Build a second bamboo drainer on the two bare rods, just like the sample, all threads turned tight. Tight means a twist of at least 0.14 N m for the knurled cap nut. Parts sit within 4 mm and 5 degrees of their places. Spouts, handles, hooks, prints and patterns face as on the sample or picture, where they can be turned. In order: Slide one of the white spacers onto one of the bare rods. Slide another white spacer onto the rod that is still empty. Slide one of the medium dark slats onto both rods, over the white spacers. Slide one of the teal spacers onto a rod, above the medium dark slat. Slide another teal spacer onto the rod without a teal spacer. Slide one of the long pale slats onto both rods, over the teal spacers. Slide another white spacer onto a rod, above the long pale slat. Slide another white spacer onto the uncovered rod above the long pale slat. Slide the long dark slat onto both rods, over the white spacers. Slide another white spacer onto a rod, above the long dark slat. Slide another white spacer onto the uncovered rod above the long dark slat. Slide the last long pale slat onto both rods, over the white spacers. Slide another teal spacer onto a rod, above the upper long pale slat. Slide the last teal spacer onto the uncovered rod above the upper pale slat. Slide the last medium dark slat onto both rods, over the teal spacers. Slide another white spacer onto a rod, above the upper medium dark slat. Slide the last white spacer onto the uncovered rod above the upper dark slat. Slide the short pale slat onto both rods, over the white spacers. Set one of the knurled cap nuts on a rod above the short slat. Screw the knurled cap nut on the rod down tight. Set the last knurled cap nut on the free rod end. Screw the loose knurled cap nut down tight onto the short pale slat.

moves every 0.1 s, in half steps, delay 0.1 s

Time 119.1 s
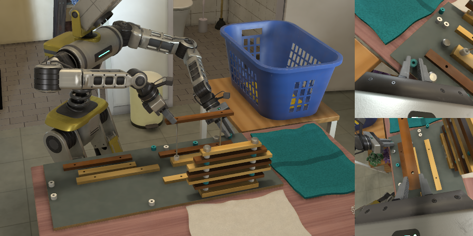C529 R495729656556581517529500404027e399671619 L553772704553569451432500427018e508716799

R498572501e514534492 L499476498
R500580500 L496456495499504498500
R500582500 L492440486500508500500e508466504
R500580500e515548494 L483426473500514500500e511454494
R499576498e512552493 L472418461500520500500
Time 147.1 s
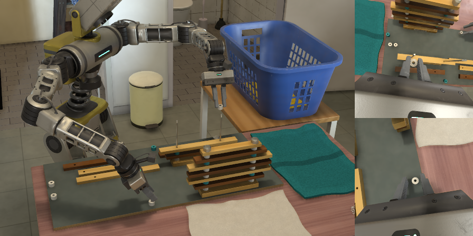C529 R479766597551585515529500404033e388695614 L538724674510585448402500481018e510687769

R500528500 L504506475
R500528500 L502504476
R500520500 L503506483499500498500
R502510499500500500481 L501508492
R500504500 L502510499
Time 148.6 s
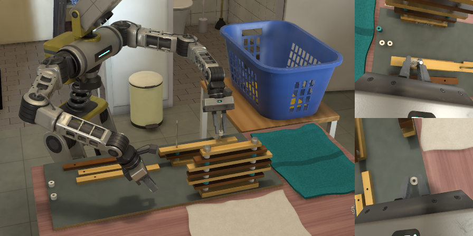C529 R480757606551585515529500404019e384691614 L539751668510585448402500481018e508701765

R518438591e497472502 L500518500
R518440591e507474502 L500508500
R517440594e514476502 L500504500500500500513
R517438594e517474503 L500500500
R516438593e526466505 L498500501
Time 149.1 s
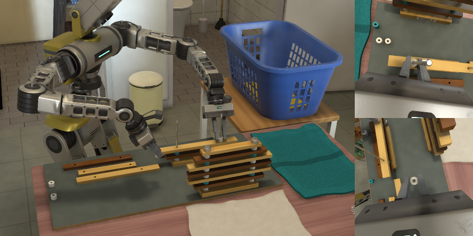C529 R485740631551585515529500404019e386683614 L539754668511585448402500481031e508703764

R519440590e533460508 L497498510
R521444586 L497490520
R526454573 L491478529500502500500
R530466555 L482462533
R528482531 L473442530500506500500
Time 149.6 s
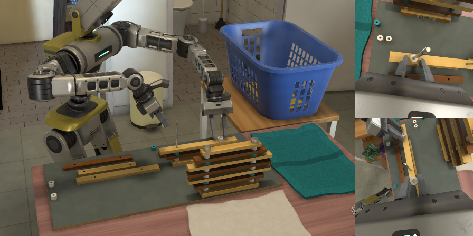C529 R490725653550585515529500404019e397674617 L537751673510585448402500482031e510700772

R522492513 L465428523501508502500
R512500503e511498502 L458418514501510502500e504454522
Re503498500 L455418506500510500500e502452513
L458418504500510500500
L462422503501510502500
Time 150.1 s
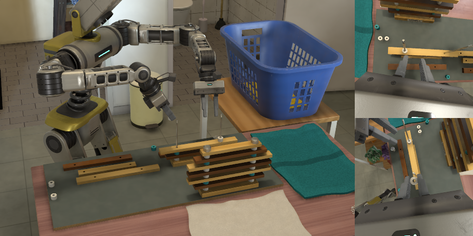C529 R494724656550585516529500404019e401673618 L527731677506585447401500489031e511689778

R500500500 L468432501501508502500
L476446501500508500500
L486462501
L491478502
L494490499
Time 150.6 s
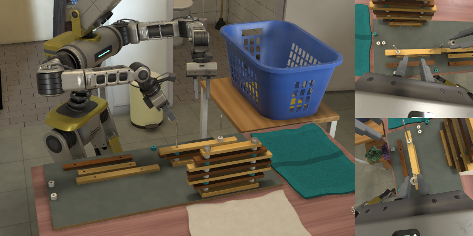C529 R494724656550585515529500404019e401673618 L520716678503585447400500495031e511683777

hold
hold
hold
R510500503
R519500506
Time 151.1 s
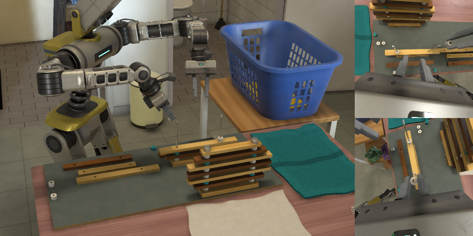C529 R495724656550585515529500404019e401672618 L520715678503585447400500495031e511683777

R526502508
R523506508
R515506504
R507508502
R503510500
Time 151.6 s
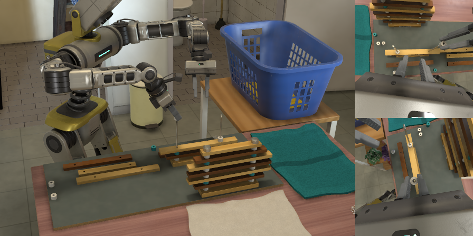C529 R500725658550585515529500404019e406672620 L520715678503585447400500495031e511683777

R500514500
R500522500
R500536500
R500556500
R500570500
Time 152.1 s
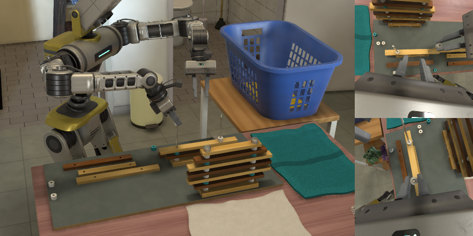C529 R500734658550585515529500404019e408675619 L520715678503585447400500495031e511683777

R500578500e510524497
R500576500e512520499
R498562501
R498548501
R500532500 L500500500
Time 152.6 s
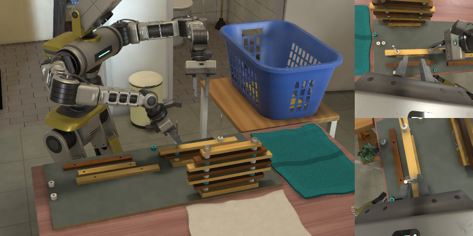C529 R500752658550585516529500404019e411682619 L520715678503585447400500495031e511683777

R500520500
hold
R499504498500500500512
hold
hold
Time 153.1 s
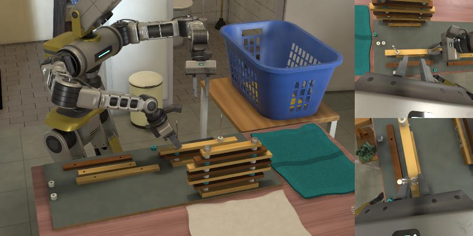C529 R500754658551585516529500404031e411683619 L520715678503585447400500495031e511683777

hold
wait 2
R490496497
R481492494
R473490487500498500500
R472488479500494500500
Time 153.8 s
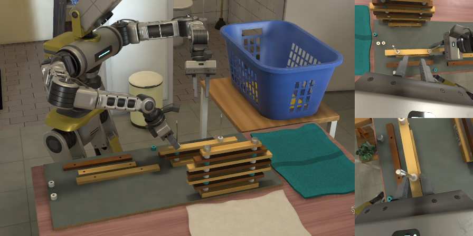C529 R497753657551585516530500404031e409683618 L520715678503585447400500495031e511683777

R480488473500490500500
R494490465500486500500
R508494454500482500500
R516496448500478500500
R522496449500476500500
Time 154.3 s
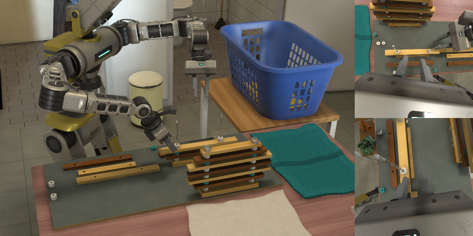C529 R495751647548585522541500409031e402684616 L520715678503585447400500495031e511683777

R524498455500478500500
R519498469500484500500
R513498481499490498500
R506500491
hold
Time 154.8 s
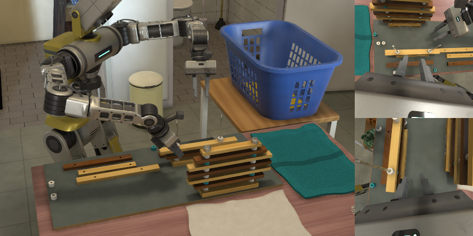C529 R500750638545585529554500416031e405688616 L520715678503585447400500495031e511683777

R500500500500500500500
hold
B500500499
B500500494
B500500485
B500500473
R498500497 L499500498 B500500461
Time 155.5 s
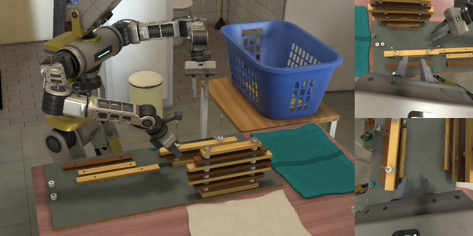C529 R497750635546585527552500414031e399688616 L518715674501585447400500498031e512683772

B500500451
R497500500 L499500498 B500500443
L499500498 B500500436
B500500430
R499500498 B500500425
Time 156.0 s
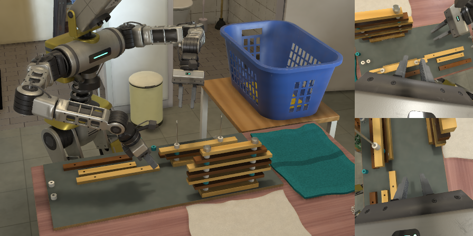C529 R472750618550585517533500406031e371688619 L501715651490585448402500519031e516683747

B500500422
L500500500500502500500 B500500421
B500500423
B500500425
B500500429
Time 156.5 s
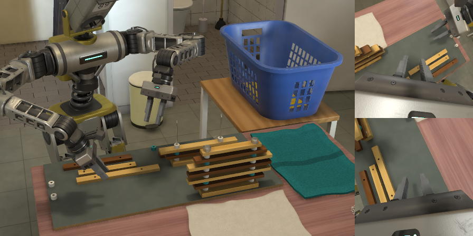C529 R432750602553585502504500400031e336688634 L470715626475585453412500547031e512683714

B500500435
B500500443
B500500451
B500500460
R503500500 B500500471
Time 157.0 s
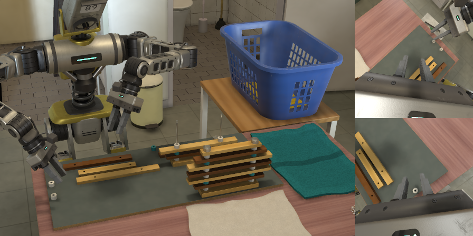C529 R403750599553585491484500401031e318688647 L445715615466585460423500564031e505683694

L503500500500498500500 B500500483
R504500499 L504500502
hold
hold
hold
